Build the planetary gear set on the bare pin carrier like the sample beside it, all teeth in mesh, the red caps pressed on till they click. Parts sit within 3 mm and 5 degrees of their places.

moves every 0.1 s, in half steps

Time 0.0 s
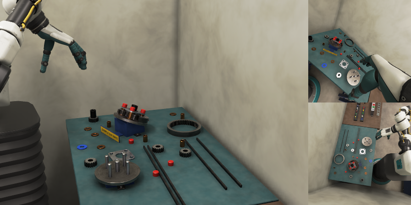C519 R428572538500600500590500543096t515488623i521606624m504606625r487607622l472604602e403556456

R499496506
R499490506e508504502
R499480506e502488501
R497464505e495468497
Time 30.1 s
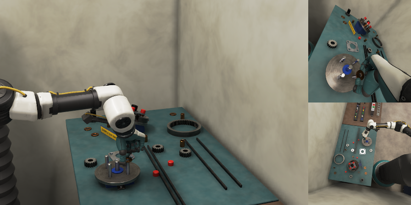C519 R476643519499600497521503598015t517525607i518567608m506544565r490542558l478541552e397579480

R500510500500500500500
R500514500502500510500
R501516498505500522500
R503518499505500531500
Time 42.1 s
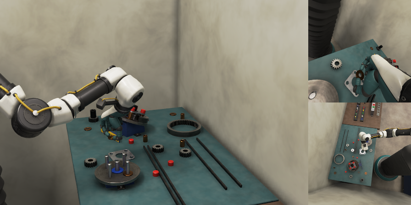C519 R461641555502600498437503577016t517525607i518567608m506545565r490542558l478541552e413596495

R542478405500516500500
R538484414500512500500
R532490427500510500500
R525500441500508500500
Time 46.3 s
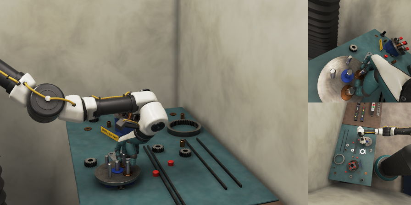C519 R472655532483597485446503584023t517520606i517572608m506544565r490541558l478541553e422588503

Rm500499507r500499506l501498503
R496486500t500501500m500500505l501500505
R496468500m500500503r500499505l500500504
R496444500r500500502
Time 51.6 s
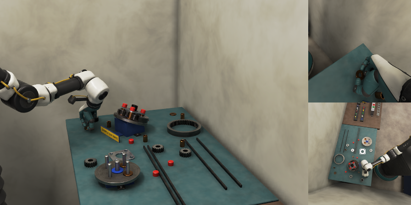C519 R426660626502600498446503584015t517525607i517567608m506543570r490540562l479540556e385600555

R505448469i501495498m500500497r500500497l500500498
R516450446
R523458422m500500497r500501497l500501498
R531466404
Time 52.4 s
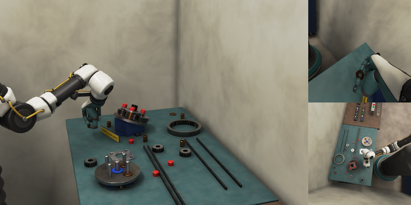C519 R436647597502600498446503584015t517525607i517567608m506544565r490541558l478541553e390610530

R532480393
R533480396
R533480394
R533478394
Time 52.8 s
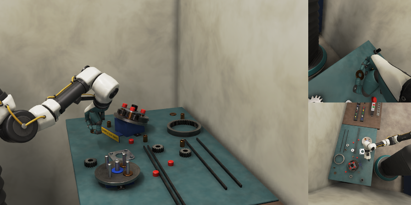C519 R442644576502600498446503584016t517525607i517567608m506544564r490542557l478542552e398609508

R533478394
R533480396
R533480396
R533480396
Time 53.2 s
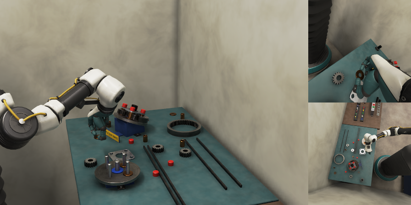C519 R449641556502600498446503584016t517525607i517567608m506544564r490542557l478542552e407598484

R531480400
R530484406
R527488418
R522494429
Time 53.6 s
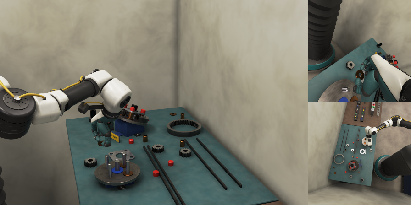C519 R455638537502600498446503584016t517525607i517567608m506544564r490542557l478542552e413579465

R516502446
R511512461
R508514477
R502508490
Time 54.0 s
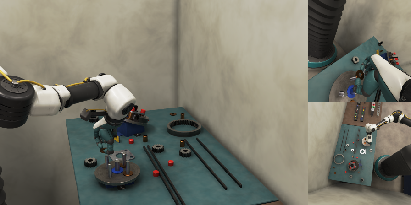C519 R458640528502600498447503584016t517525607i517567608m506544564r490542557l478542552e415572460

hold
hold
R499504502
R501510503
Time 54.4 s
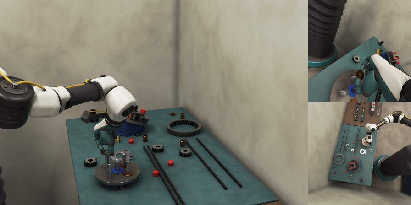C519 R458641528502600498446503584016t517525607i517567608m506544564r490542557l478542552e414573461

R501514503
R501510503
R499510502
R499510502
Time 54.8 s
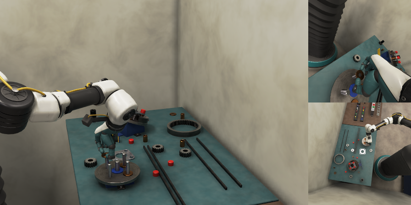C519 R458644528501600498446503584016t517525607i517567608m506544564r490542557l478542552e413576462

R499518502
R499524502
R497524501
R497518501
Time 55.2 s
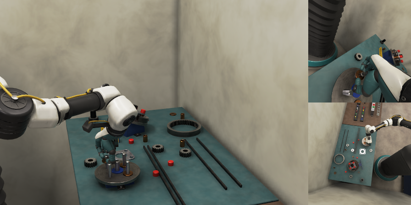C519 R458649528502600498446503584016t517525607i517567608m506544564r490542557l478542552e412581465

R497510501
hold
hold
hold
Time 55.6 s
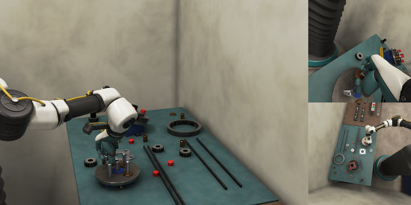C519 R458650528502600498446503584016t517525607i517567608m506545564r490542557l478542552e411582465

Rt499501499i500498499
Rt500500499i500499500
Rt500498500i500502500
Rt500495500i500504500
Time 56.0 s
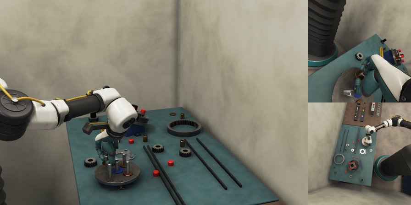C519 R458650528502600498446503584017t517524607i517568608m506545564r490542557l478542552e411582465

Rt500496500
Rt500498500
Ri500502500m500499502r500500502l500500502
Rt500501500m500499506l500498504
R499486502
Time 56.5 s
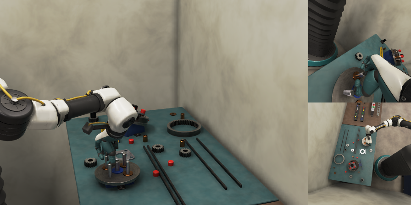C519 R458650528502600498446503584022t517521607i517572608m506543567r490542559l478540555e411582465

R497468501m500500505r500500502l501499502
R503452503500504500500m500500503l501500501
R510440507500512500500m500500503r500500503l501500502
R526444516500522500500i499500500l500499502
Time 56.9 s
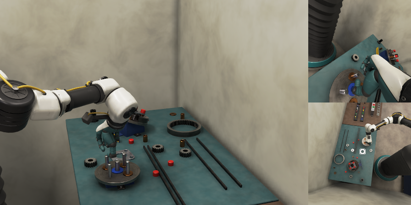C519 R460641529502600497451503587021t517521607i517572608m506543572r490542562l479540557e414575462

R541458521500532500500m500500502l500499502
R550476525500538500500r500500502l500500502
R550488525501540498500m500500501
R544494525501540498500r500500502
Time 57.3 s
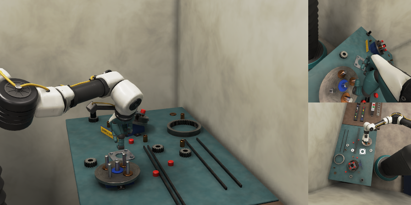C519 R469637533501600497473503596021t517521607i517572608m506543574r490542564l478539559e416575464

R539498520501540498500m500500501r500499501
R534498518500540500500r500499501
R532498517500540500500
R530498516501540498500r500499501
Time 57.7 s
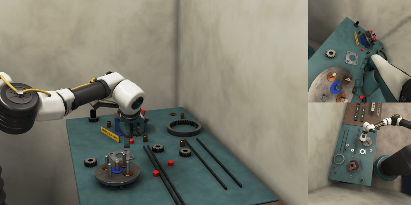C519 R476637536500600497500503600021t517521607i517572608m506543574r490541565l478539559e415579467

R528500515501540498500
R528500515499540497500
R526500514500540500500
R526500514500540500500
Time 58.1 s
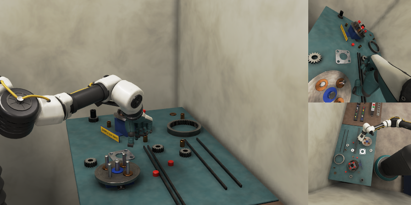C519 R482638539499600497526503596021t517521607i517572608m506543574r490540566l478539559e414583469

R526498514501540498500
R528500515499540497500
R526500514499540497500
R528500515500540500500
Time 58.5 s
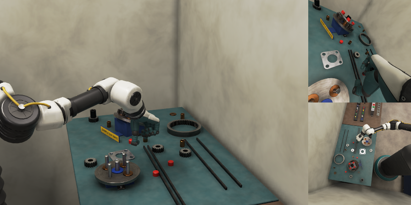C519 R488638542499600497551503586021t517521607i517572608m506543574r490540566l478539559e412588474

R530500516500540500500
R534498518501540498500
R535500519499540497500
R537500519498540499500
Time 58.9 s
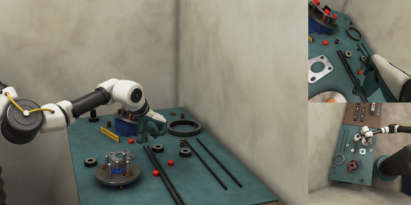C519 R495639545499600498572502569021t517521607i517572608m506543574r490540566l478539559e411594484

R541500521500538500500
R544500520501536498500
R545502521499532497500
R543502522498528499500
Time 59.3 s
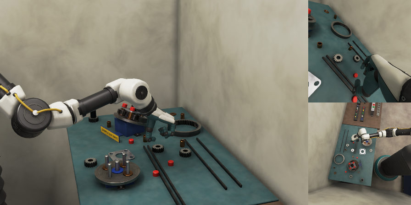C519 R504640549498600498586502551021t517521607i517572608m506543574r490540566l478539559e413597497

R541500521498524499500
R528498515501516498500
R514496509501508498500
hold
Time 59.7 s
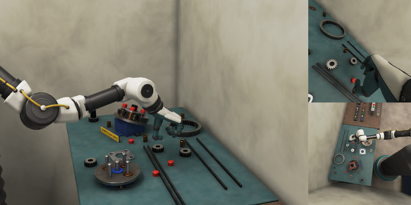C519 R509640552498600499591502542021t517521607i517572608m506543574r490540566l478539559e415596507

hold
hold
hold
hold
B502500502
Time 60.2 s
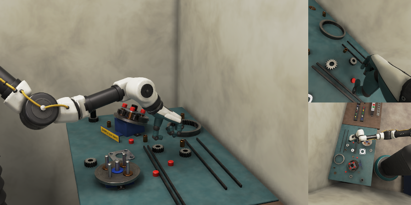C519 R509640551498600499591502542021t517521607i517572608m506543574r490540566l478539559e415596508

B507500507
B515500515
B524500524
B531501532
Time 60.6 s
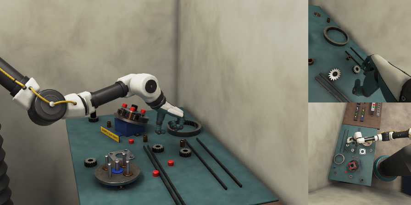C519 R512639566499600499588502547021t517521607i517572608m506543574r490540566l478539559e420596516

B537501538
B542502543
B545502545
B547502548
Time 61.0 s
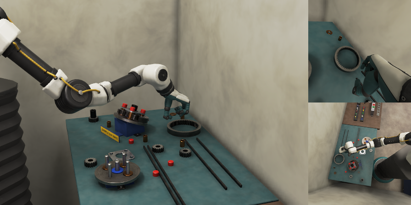C519 R519640605498600499581502558021t517521607i517572608m506543574r490540566l478539559e433596541

B547502548
B546502547
B543502544
B539501540
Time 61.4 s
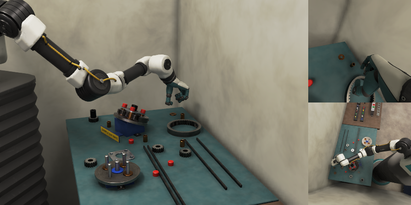C519 R520640646499600498573502568021t517521607i517572608m506543574r490540566l478539559e443596571

B533501535
B526501527
B519501520
R496494494 B511500511
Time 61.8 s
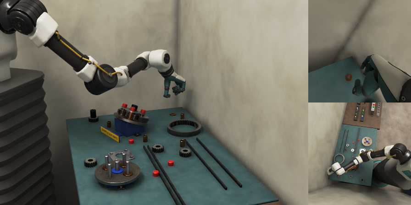C519 R518640668499600498567502574021t517521607i517572608m506543574r490540566l478539559e448596590

hold
hold
hold
hold
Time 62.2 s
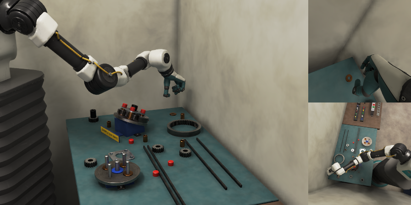C519 R518640668499600498567502574021t517521607i517572608m506543574r490540566l478539559e448596591

hold
hold
hold
hold
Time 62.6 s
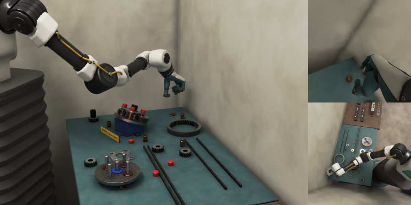C519 R518640669499600498567502574021t517521607i517572608m506543574r490540566l478539559e448596592

hold
R496514494t499498500i500502500
R496536494
R495558496
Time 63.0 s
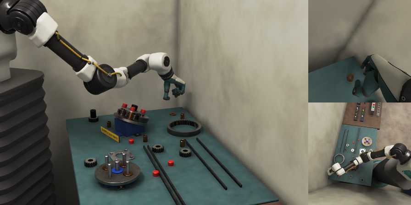C519 R518645668499600498567502574024t516520607i517574608m506543574r490540566l478539559e447597592

R498564499
R498566499
R496558498500500500500
R496546498
